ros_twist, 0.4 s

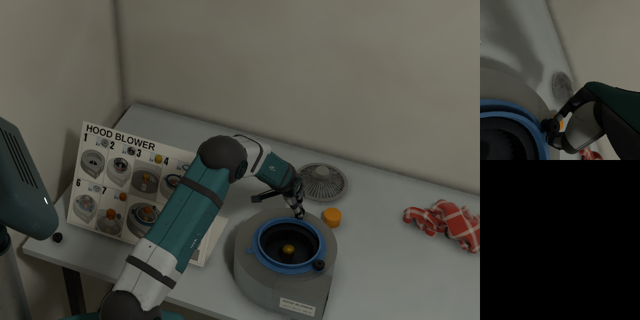R 540 -452 133, -17 -32 -93, 96 -26 -9, 10, tips 14 28 124, 16 62 125, 6 44 67. Base. Camera -757 -41 1569, 72 -13 -68, -15 -99 4

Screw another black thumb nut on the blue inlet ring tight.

twist: {linear: {x: -0.001, y: -0.005, z: 0.000}, angular: {x: 0.62, y: -0.30, z: -1.04}}
gripper: {position: 0.000}
thumb: {thumb_x: 0.003, thumb_y: 0.012, thumb_z: -0.006}
index: {index_x: 0.002, index_y: -0.008, index_z: -0.004}
middle: {middle_x: 0.000, middle_y: 0.001, middle_z: -0.005}
cmd_vel: {linear: {x: 0.000, y: 0.000}, angular: {z: 0.000}}
